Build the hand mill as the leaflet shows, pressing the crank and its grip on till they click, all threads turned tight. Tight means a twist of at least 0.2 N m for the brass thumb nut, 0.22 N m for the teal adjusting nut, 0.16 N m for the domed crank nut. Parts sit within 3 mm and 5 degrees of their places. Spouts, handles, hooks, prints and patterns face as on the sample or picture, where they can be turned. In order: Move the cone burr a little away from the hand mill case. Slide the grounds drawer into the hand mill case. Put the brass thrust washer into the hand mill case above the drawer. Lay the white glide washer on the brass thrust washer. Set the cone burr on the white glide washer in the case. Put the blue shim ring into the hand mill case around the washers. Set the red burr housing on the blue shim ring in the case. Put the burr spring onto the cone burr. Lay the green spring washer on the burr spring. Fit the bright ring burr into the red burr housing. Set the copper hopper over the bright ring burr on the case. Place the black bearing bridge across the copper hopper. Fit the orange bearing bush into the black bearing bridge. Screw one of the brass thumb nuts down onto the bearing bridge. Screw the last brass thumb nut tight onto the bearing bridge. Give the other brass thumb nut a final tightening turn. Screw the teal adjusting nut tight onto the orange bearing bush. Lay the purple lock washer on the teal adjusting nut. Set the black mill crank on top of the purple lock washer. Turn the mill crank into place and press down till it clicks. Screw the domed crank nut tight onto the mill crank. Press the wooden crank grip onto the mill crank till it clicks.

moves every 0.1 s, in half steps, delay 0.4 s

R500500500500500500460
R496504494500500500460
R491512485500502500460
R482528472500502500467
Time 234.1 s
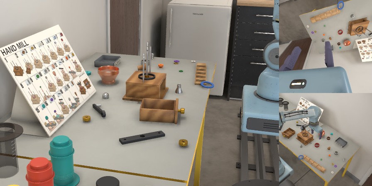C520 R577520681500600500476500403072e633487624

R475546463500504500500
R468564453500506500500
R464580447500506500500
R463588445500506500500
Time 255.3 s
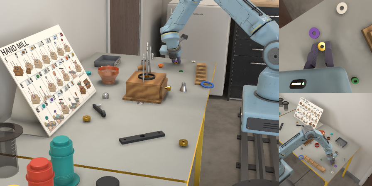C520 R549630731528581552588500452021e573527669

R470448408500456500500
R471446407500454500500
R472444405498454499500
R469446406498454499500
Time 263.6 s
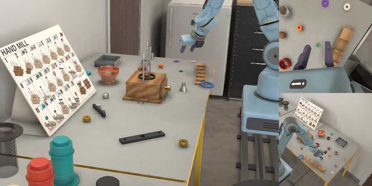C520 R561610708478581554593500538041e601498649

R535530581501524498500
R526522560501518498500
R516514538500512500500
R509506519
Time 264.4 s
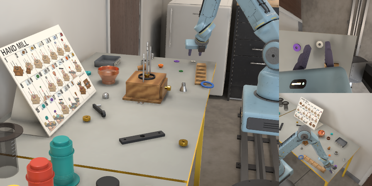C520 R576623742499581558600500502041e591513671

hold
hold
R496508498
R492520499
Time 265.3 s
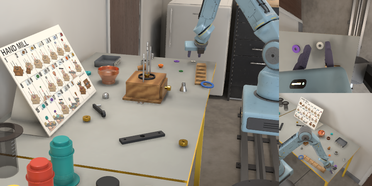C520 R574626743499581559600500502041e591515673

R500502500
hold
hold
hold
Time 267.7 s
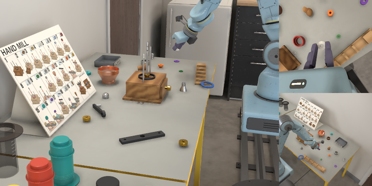C520 R542600683456581539566500575021e605494641

R476478455500482500500
R476480455500482500500
R475478452500482500500
R479478454500482500500
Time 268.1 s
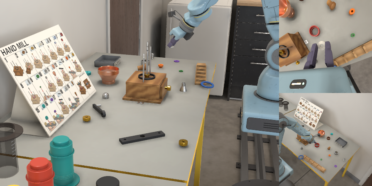C520 R534594668449581529549500587021e608491631

R477480453500482500500
R470474443500478500500
R458464421500468500500
R452460405500462500500
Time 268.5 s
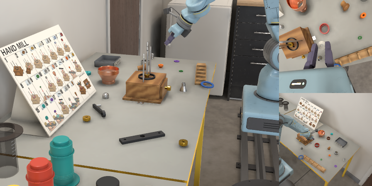C520 R529589658445581522537500593021e609490623

R453460403500464500500
R456464411500466500500
R461472424500470500500
R469480445500478500500
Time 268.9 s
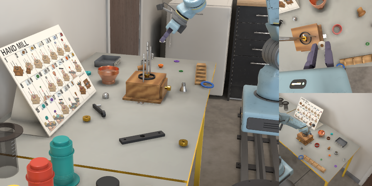C520 R522582643442581510518500598021e611490618

R481488463500486500500
R489494480499492502500
hold
hold
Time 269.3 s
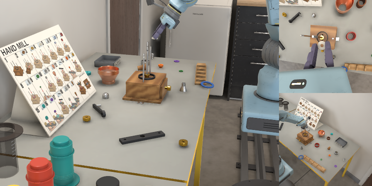C520 R513576625441581497494500600021e610490614

hold
hold
hold
hold
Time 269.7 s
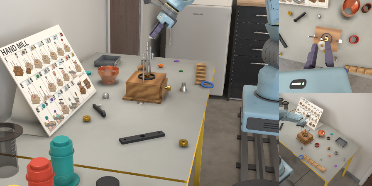C520 R511574621441581493489500599021e609490613

R488504497
R478510495
R478516495
R486516496501500503500
R495518498
R498518499
R500510500
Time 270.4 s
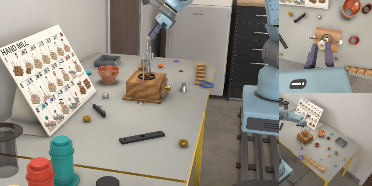C520 R509575621441581494489500599021e607491612

hold
hold
hold
R500514500
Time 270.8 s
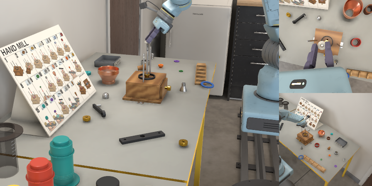C520 R507579620440580494489499599021e604492612

R500530500
R500550500e471512511
R500562500e464514523
R500556500e467514531
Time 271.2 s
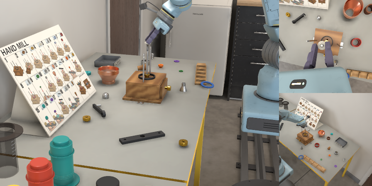C520 R507580620440580494489499599021e603492612

R500542500e474510530
R500532500e477510527
R501532498498498499500e478510521
R503532499e478510501
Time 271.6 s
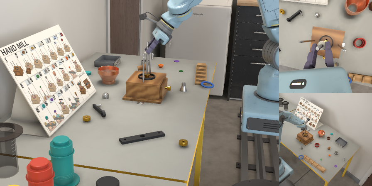C520 R507591620440580494489499599021e598494615

R501536498e472514475
R501550498e459522454
R500554500502500501500e459526454
R500540500e467522466
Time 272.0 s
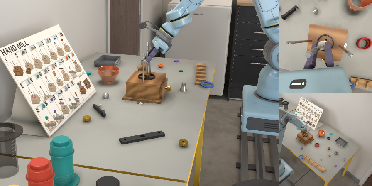C520 R507598620441580493489500599021e592497621

R500522500
R500508500
hold
hold
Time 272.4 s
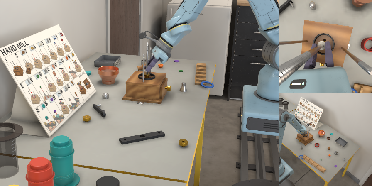C520 R507608620441580493489500599021e585501614

R500500500500500500512
hold
hold
hold
R504496502
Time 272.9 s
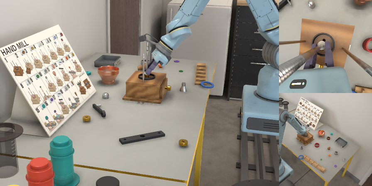C520 R507610620440580493489500599021e582503611

R508486506
R516472507
R525458507
R531450505
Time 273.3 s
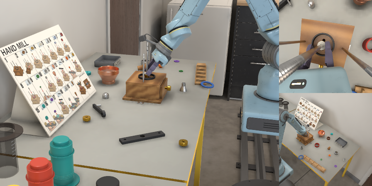C520 R507610620440580493489500599033e582503611

R533448504
R531452503498500499500
R525460502
R516472503
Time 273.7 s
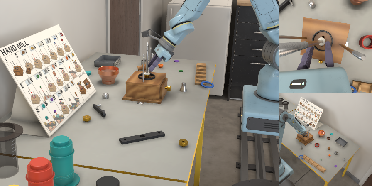C520 R511604622440580493489500599033e589499615

R509486500
hold
hold
hold
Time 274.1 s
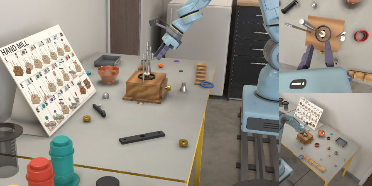C520 R517594623440580493489500599033e602493622

B500507500
B500520500
B500535500
B500546499
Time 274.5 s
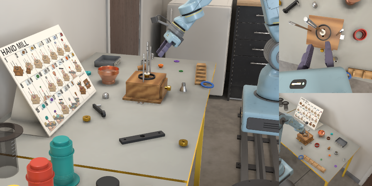C520 R518592623440580493489500599033e604492622

B500551499
B499550499
B499542500
B500530500
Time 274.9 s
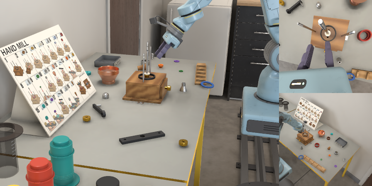C520 R516592615440580493488500599033e602492614

B500514500
hold
R501500503500500500500
R500500500
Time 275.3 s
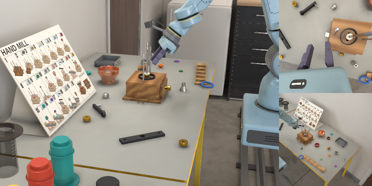C520 R512592595440580493489500599033e597492594

hold
hold
R507504510500494500500
R515508520500486500500
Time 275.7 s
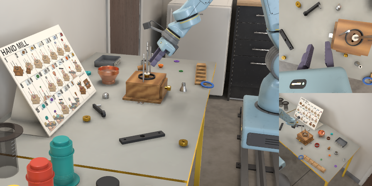C520 R511592592440580493489500599033e596492591

R527514538500476500500
R537522549500468500500
R546532564500460500500
R555540574500452500500
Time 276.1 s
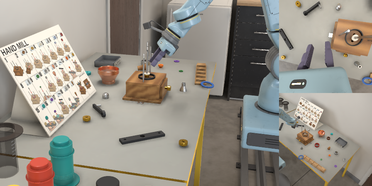C520 R511592592441580492487500599033e597492591

R559546579499448497500
R561550579499446497500
R559550579501446498500
R557548575500448500500
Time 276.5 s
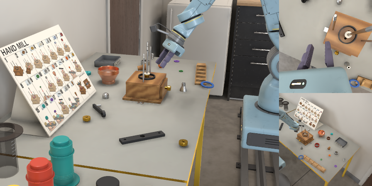C520 R519597603444580479465499594033e595493597

R549544563500456500500
R538540552501464498500
R527528534501476498500
R516518522501484498500
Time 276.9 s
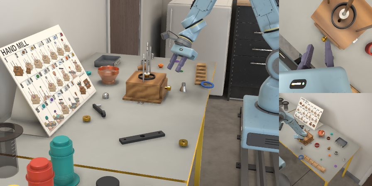C520 R532607620457581459431500572033e588498611

R509508510
R501502503
hold
hold
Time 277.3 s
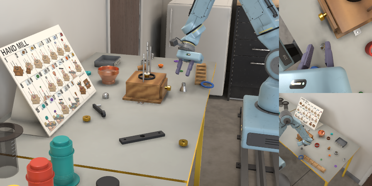C520 R540615631470581449414500551033e581505623

hold
R502510496
R504522495
R507532494
R507536494
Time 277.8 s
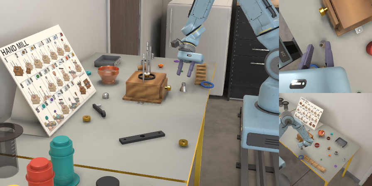C520 R541616633472581448412500548033e581506624

R507532494
R506522496
R503510499
hold
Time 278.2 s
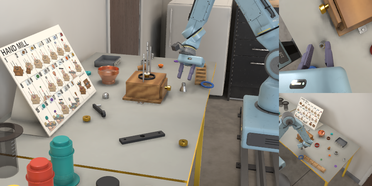C520 R542620632472581448413500548033e579508626

hold
R500500500500500500467
hold
hold
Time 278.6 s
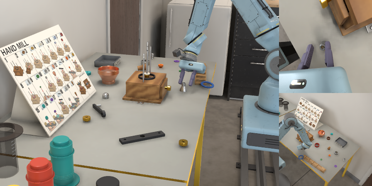C520 R543625631472581448413500549033e577511628

hold
hold
hold
R500498500
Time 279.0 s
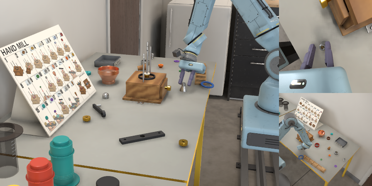C520 R543626631472581448413500549022e576511628

R500486500
R498472499500502500500
R490454498500510500500
R481438494500518500500
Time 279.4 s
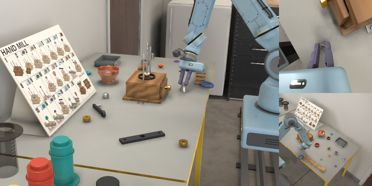C520 R543626631472581448413500549014e576511628

R469422491499528502500
R459412489499534502500
R452406485500536500500
R448406484500536500500
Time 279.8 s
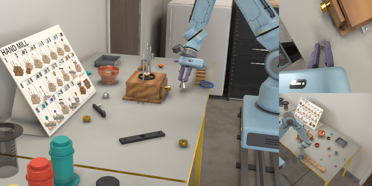C520 R542620631470581449414500551014e580507625

R444408484500538500500
R442408483500540500500
R440412482500538500500
R442418483499536502500
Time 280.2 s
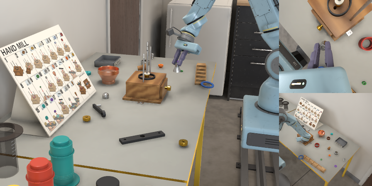C520 R534602628459581458429500570014e591497613

R447432486499532502500
R454446486500526500500
R465464491500518500500
R476480494500512500500
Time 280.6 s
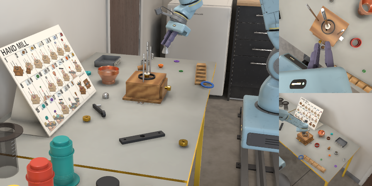C520 R522582624449581471451500587014e601492602

R490492498
R496498498
hold
hold
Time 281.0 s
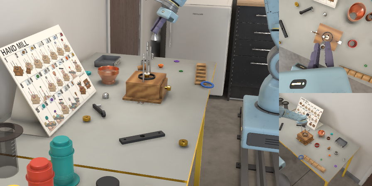C520 R512570621444581482469500595014e603490597

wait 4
R489504495
R477508492501500503500
R475514491
R484516493
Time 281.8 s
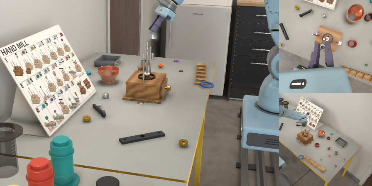C520 R510569621444581483471500596014e603490596

R491518496
R498518499
R502510501
hold
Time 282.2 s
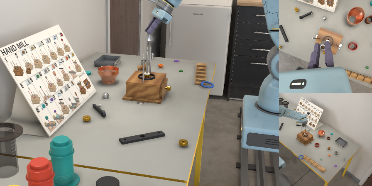C520 R506571620443580483471500596014e600491597

hold
R500514500
R500530500
R500550500
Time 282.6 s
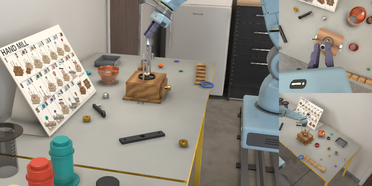C520 R506574619443580483471500596014e598492597

R500566500
R500578500
R502580501
R502572501
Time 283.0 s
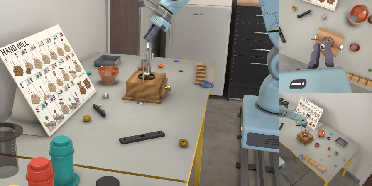C520 R506578619443580483471499596014e596492598

R500562500
R500546500
R500528500
R503512499
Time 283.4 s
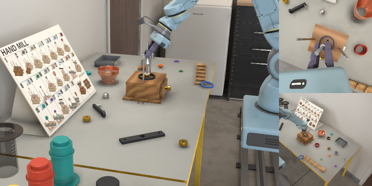C520 R506595619443580483471500596014e588496603

hold
R500506500501500498500
hold
hold
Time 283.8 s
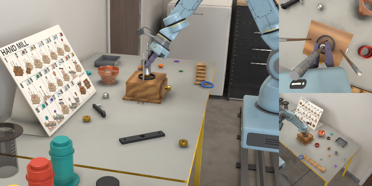C520 R506603619443580483471500596014e582500607

R500502500
R500502500501500498510
hold
R500500500
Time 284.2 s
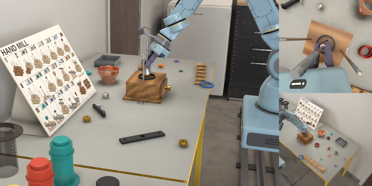C520 R506603619443580483471500596014e582500607

hold
R500498500
R505492504
R509480508
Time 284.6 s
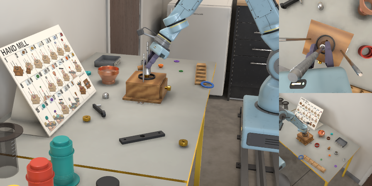C520 R506603619443581483471500596024e582500607

R519466511
R530456511500496500540
R550466520503484499540
R566484529504472500540
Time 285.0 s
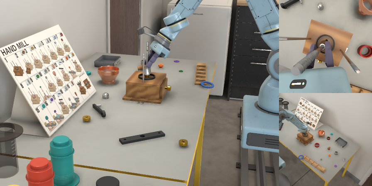C520 R506602620443581483471500596024e583499607

R578508536505462498539
R586530542508452497500
R587544545508448497500
R588550543507448499500
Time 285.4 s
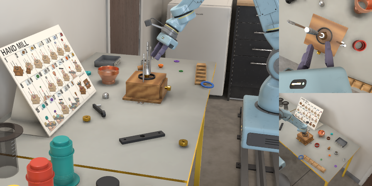C520 R515595624445581480464498593039e591495605

R586552542508450501500
R584554541508450501500
R582554542508450501500
R578554541508452501500
